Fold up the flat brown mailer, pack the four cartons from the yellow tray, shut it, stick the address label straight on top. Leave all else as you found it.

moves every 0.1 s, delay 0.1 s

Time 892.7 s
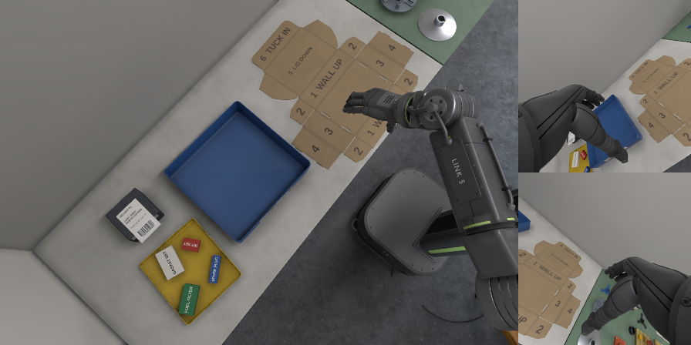C573 R626667425500600500424500565081t513490603i518589604m503590605r489590602l476588586e717620429 L566676336500600500576500435080t513510603i518411604m503410605r489410602l476412586e598631246

hold
hold
hold
hold
hold
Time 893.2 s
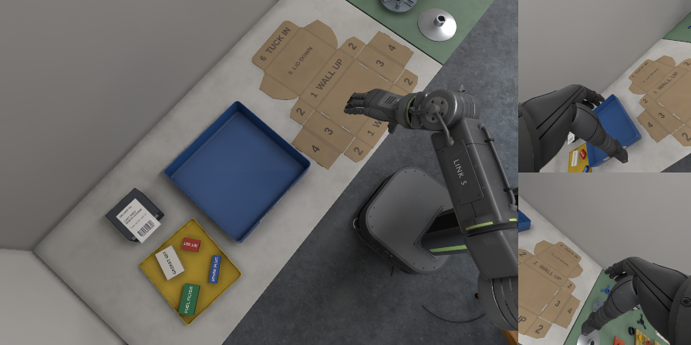C573 R626667424500600500423500564081t513490603i518589604m503590605r489590602l476588586e718620431 L566677336500600500577500436080t513510603i518411604m503410605r489410602l476412586e601631247

hold
Rt504502501i500502499
Rt528520501i501511495m500507499r500503499
Rt548546491i503519490m500518495r499510496l498503498
Rt544567474i504527480m500527490r497520490l495506496
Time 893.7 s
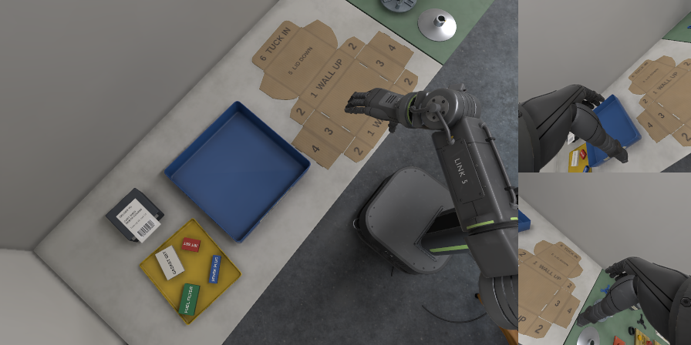C573 R626667425500600500423500564081t531500605i518595602m503594605r489592602l476588586e718620431 L566677336500600500577500436080t513510603i518411604m503410605r489410602l476412586e601631247

Rt512573461m500525487r497522487l492511491
Rt487555468m500520486l492512488
Rr499508493l495508492
Rt491509494i501504496m501506494r499507493
Rt493503500r499506494l499503497
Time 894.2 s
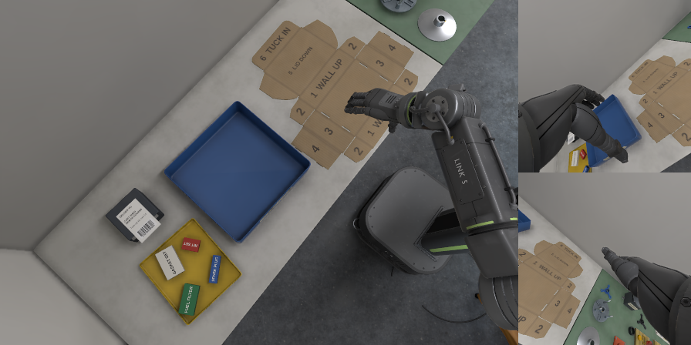C573 R626667425500600500423500564024t552585563i522616587m503628587r486617587l467600575e718620431 L566677336500600500577500436080t513510603i518411604m503410605r489410602l476412586e601631247

R501500499t496502500i501503496m500501499l500502498
R499501498500498500500i500502497l500502498
R495503496500495500500i500502497l500502498e493506504
R490506494500491499500l499502498e488511507
R484510491500487499500l499502498e483517510
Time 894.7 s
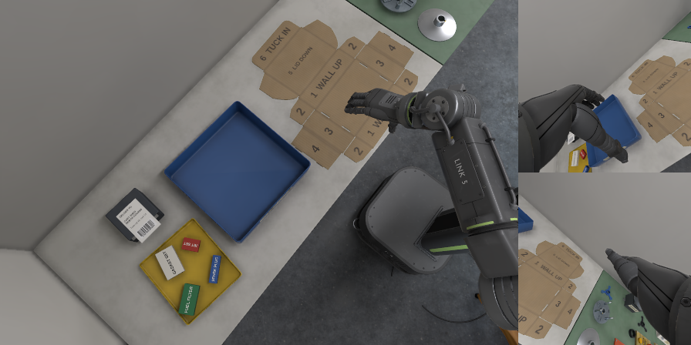C573 R625668424500600500421500562024t547587563i522618584m503629586r485622582l467603572e717620431 L566677336500600500577500436080t513510603i518411604m503410605r489410602l476412586e601631247

R479513488499483499500e479523513
R475516485499479500500e476529515
R472519484498477501500l500499501e474536516
R470522484498475503500e473544517
R469525485497474504500e473550516
